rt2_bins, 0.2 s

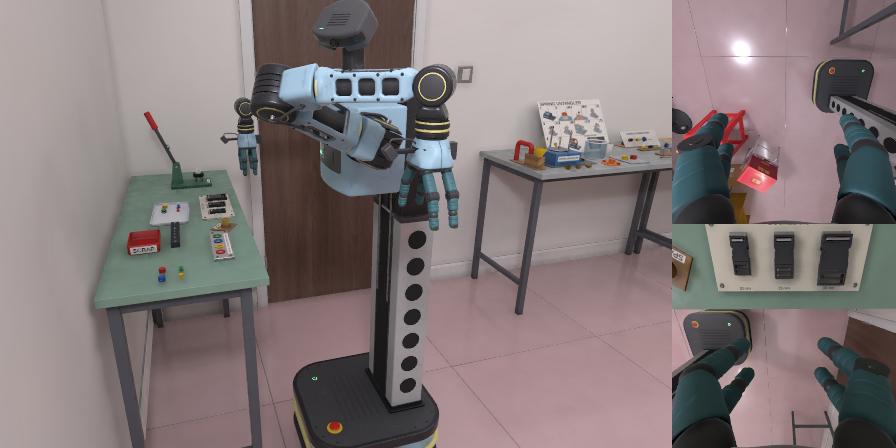R 276 -514 140, 0 0 -100, 1 -100 0, 70, tips 19 -43 131, 19 43 132, -19 43 131, -19 -42 131. L 77 495 296, 0 0 -100, 0 -100 0, 112, tips 19 66 131, 19 -66 131, -19 -66 131, -19 66 131. Base. Camera 483 1254 590, -27 -89 -36, -96 29 0

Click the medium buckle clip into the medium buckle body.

1 128 128 128 128 128 128 94 128 128 128 128 128 128 128 128 128 128 128 128 128 128 128 128 128 128 0 128 128 128 128 128 128 128 128 128 128 128 128 128 128 128
